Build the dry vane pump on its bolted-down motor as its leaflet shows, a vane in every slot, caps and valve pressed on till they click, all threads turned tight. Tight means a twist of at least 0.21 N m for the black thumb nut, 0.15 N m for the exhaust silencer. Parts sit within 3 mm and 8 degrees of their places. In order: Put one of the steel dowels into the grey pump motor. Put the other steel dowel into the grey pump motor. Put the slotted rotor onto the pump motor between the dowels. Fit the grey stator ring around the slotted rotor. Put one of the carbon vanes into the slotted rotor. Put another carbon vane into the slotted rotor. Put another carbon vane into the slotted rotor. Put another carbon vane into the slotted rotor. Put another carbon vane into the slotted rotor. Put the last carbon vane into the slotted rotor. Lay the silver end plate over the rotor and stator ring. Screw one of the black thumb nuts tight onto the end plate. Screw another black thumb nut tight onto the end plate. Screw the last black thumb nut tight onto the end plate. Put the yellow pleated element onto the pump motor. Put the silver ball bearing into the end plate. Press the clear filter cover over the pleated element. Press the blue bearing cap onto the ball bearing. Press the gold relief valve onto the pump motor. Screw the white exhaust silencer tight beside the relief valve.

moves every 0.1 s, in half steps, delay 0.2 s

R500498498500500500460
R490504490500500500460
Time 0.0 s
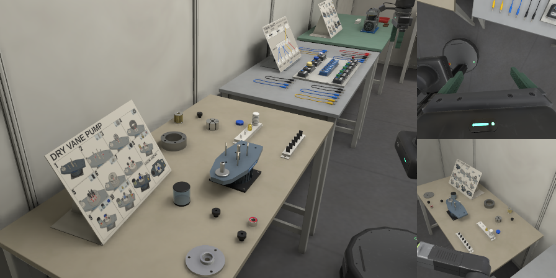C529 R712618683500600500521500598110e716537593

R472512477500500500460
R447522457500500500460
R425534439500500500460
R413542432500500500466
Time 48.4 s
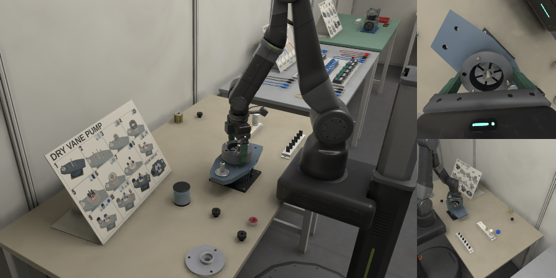C529 R525680539500600500529500404107e550535519

R502502499
R503500501
hold
hold
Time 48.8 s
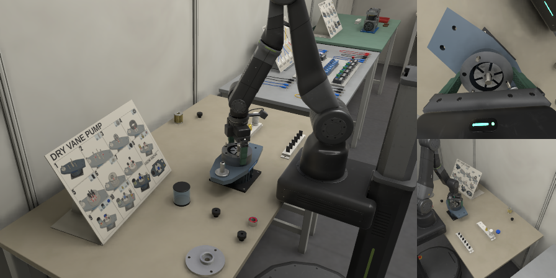C529 R525682538500600500529500404107e548536519

hold
hold
R502492499
hold
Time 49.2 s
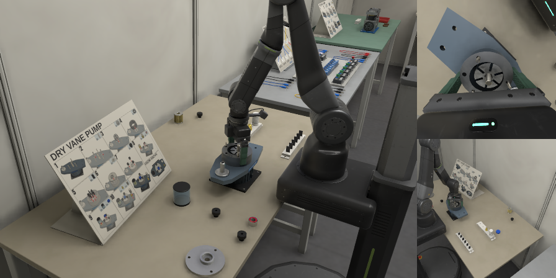C529 R525682539500600500529500404107e548536519

hold
hold
hold
hold
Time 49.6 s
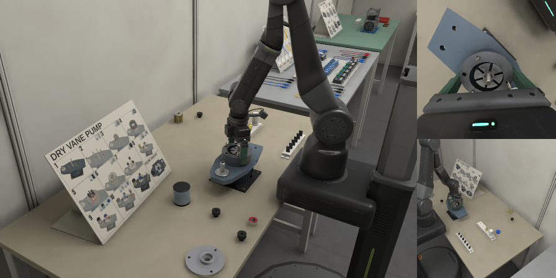C529 R525682539500600500529500404107e548536519

R502492499500500500510
R502500499
hold
R501486502
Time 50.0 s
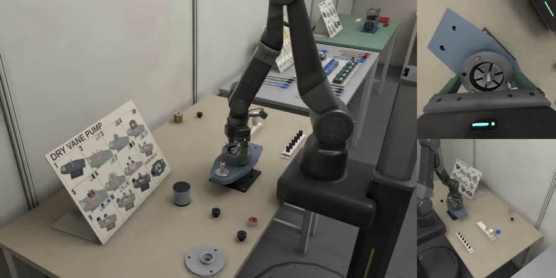C529 R525682539500600500529500404107e548536519

R503464501
R513438506
R527416518500500500460
R553434537500512500460
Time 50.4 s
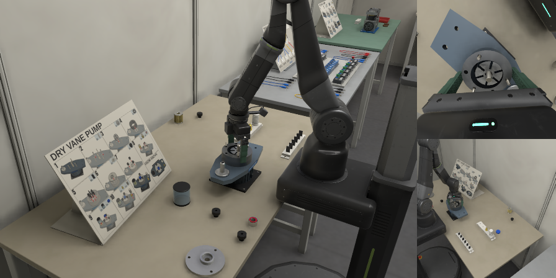C529 R525677539500600500529500404110e558532518

R578476556500532500460
R590512566500544500500
R591532568501548497500
R590544566501546497460
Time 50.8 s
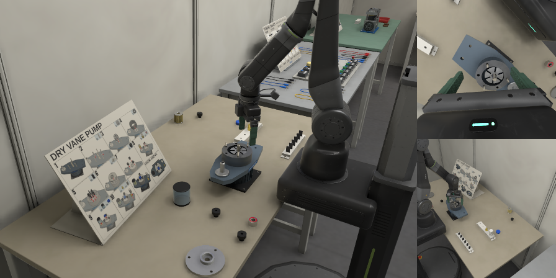C529 R539666548499600500514500401107e574527521

R589550563502542499460
R587552563502538499460
R589554563501538497460
R584552560501536497460
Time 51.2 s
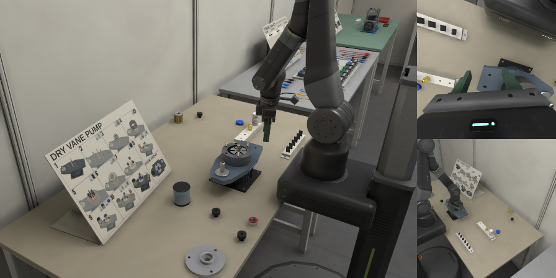C529 R558676563499600499480499402070e568531537

R578548556502532499471
R564538544502526499500
R543524527501518497500
R522512514
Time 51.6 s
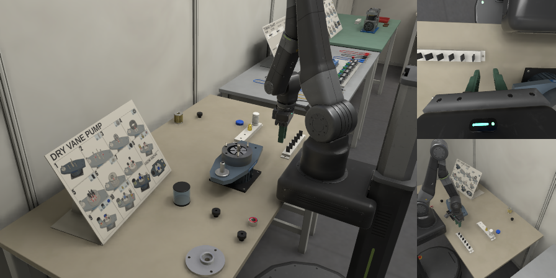C529 R575687576499600499456499410030e569538558

R508506504502502499500
hold
hold
hold
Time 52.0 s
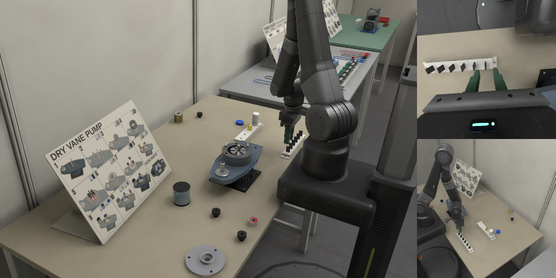C529 R579689579500600500451500413022e569540562

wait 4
R499496498
hold
R499496496
R499498498
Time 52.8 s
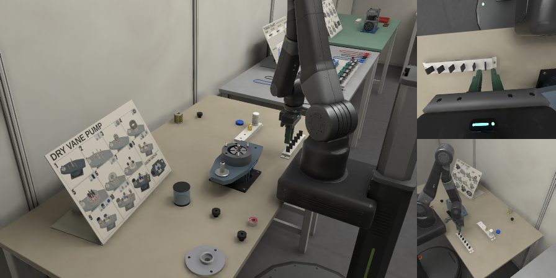C529 R579689579500600500451500413020e570540562

hold
hold
R504516499500502500500
R506530500
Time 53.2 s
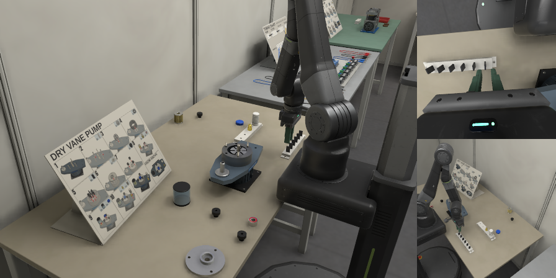C529 R579689579500600500451500413020e570540561

R504532501
R502526499
R501516497
hold
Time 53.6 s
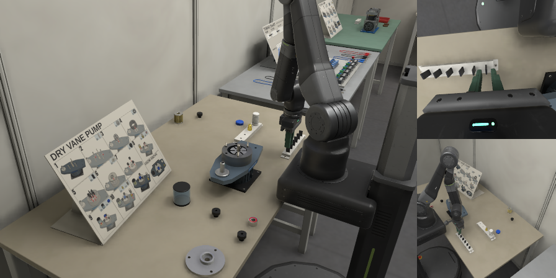C529 R580695579500600500450500413020e567544568

hold
R499498498500500500480
hold
hold
hold
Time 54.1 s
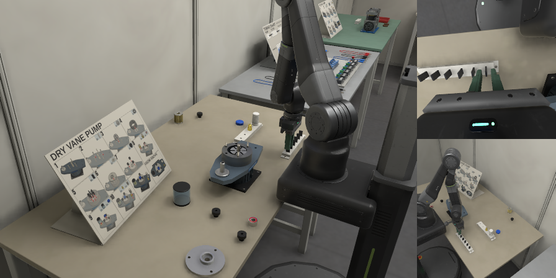C529 R580696579500600500450500413019e566546571

hold
hold
R496478495500496500500
R488456489500488500500
R459440467501464502500
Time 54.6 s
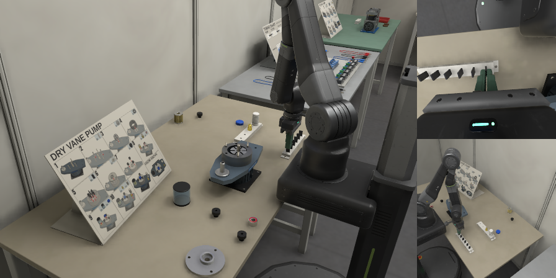C529 R580696579500600500450500413003e566546571

R430430450501440502500
R418428439500428500500
R415428438498426501500
R418428439498426501500
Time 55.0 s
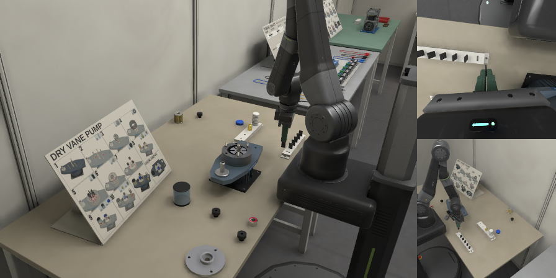C529 R569682571500600501481501402003e568532543

R419430441498426501500
R422436444498420501500
R427446447498416501500
R436460456498418501500
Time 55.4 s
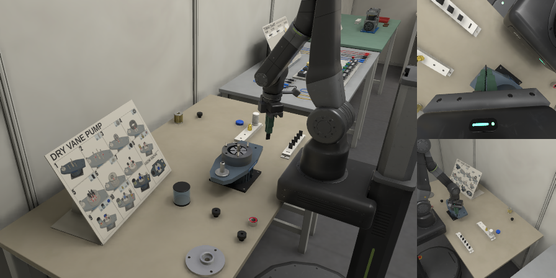C529 R551666558500600501538501408003e580526521

R448472465498426501500
R450482466498450501500
R450494466498474501500
R456518471
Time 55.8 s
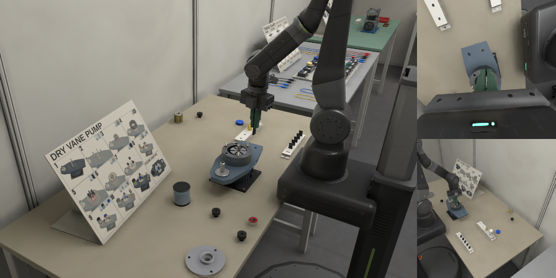C529 R539658549500600500580500440003e584526517

R466540476500498500500
R480544486
R494536496
R500520500
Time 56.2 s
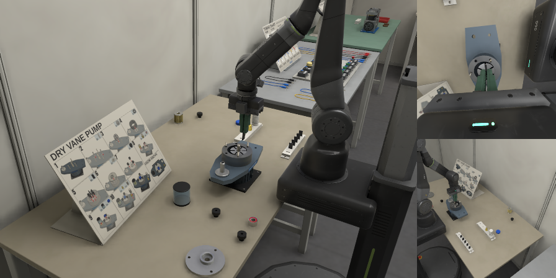C529 R529663542500600500587500450003e572528517

hold
hold
hold
hold
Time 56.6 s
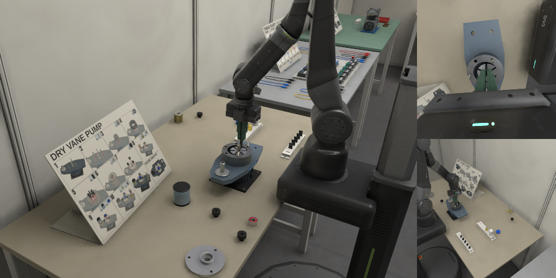C529 R529667542500600500586500450003e569528518

hold
R503500501
hold
hold
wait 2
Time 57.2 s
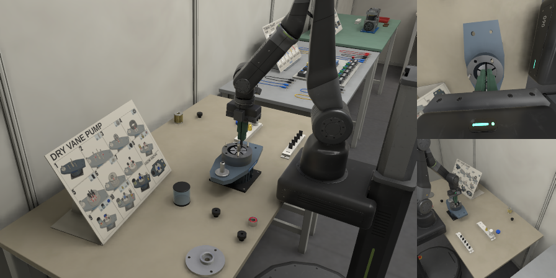C529 R529667542500600500586500450003e569528518

R500502500500498500500
R500506500
R500510500
R500510500
R500510500
R500510500
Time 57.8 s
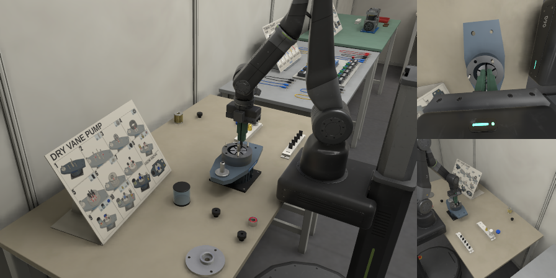C529 R529669542500600500587500450003e566529519

R502512499
R502512499
R500510500
R501510502
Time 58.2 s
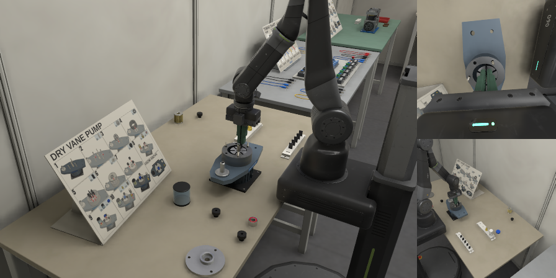C529 R529671542500600500587500450003e563530519

R503510501
R502510499
R502510499
R502510499
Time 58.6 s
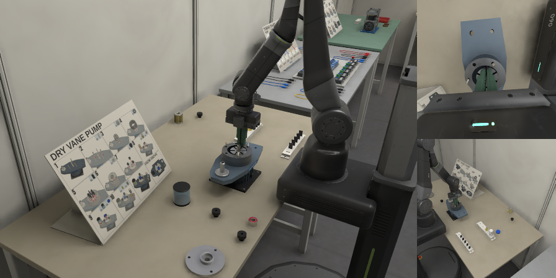C529 R529674542500600500587500450003e560531520

R500508500
hold
hold
R502498499500500500510
